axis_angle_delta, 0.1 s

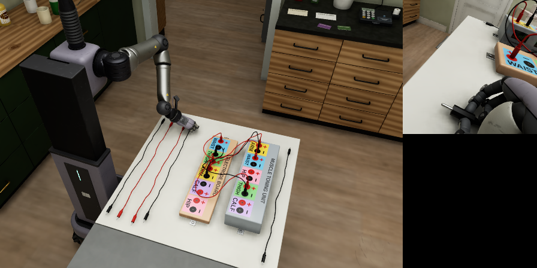R 240 -416 -2, 47 -9 -88, -20 -98 -1, 0, tips 14 29 90, 17 47 91, 5 36 56, -8 34 51. Base. Camera -942 -895 1185, 68 25 -69, 35 -94 1

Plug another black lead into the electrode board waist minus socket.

thumb: 0.2 1.2 -0.6; index: 0.1 -1.0 -0.6; middle: 0.0 0.0 -0.2; ring: 0.0 0.0 -0.1
base: 0.0 0.0 0.0
